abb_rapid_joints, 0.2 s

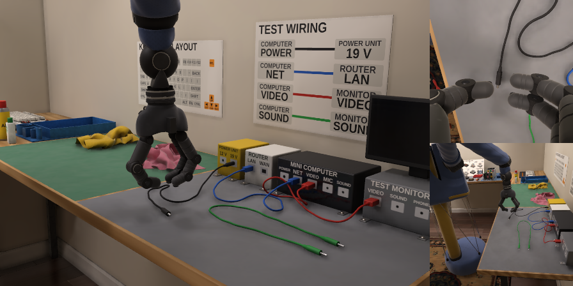R joints 24 118 -48 135 -57 2 160, 349 -633 63, 3 -2 -100, 76 -65 3, 20, tips 0 -22 159, 15 21 160, -15 20 160. Torso joints 656. Base. Camera -515 -972 345, 95 25 -20, 26 -97 1
MoveAbsJ [24.0,118.0,-47.8,134.9,-57.1,2.1,159.9], vmax, fine, tool0;
g_MoveTo 20.0;
Set_thumb [0.0,-21.9,158.7];
Set_index [15.2,20.8,159.7];
Set_middle [-15.2,20.5,159.7];
Set_torso [656.0];
Set_base [0.0,0.0,0.0];

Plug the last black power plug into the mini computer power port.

MoveAbsJ [23.9,117.9,-47.6,134.9,-57.3,2.1,160.0], vmax, fine, tool0;
g_MoveTo 20.1;
Set_thumb [0.0,-21.8,158.7];
Set_index [15.2,20.5,159.5];
Set_middle [-15.2,20.2,159.5];
Set_base [0.1,0.1,0.0];
